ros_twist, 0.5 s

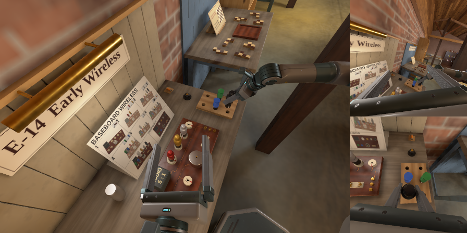R 589 -444 126, 51 3 -86, 7 -100 0, 43. L 533 33 417, 54 -84 -7, -76 -52 40, 128. Base. Camera 405 170 800, 41 -43 -81, -78 -62 -7

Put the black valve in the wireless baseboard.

right_twist: {linear: {x: 0.077, y: 0.138, z: 0.052}, angular: {x: 0.00, y: 0.01, z: 0.66}}
right_gripper: {position: 0.033}
left_twist: {linear: {x: 0.000, y: 0.000, z: 0.000}, angular: {x: 0.00, y: 0.00, z: 0.00}}
left_gripper: {position: 0.128}
cmd_vel: {linear: {x: 0.000, y: 0.000}, angular: {z: 0.000}}
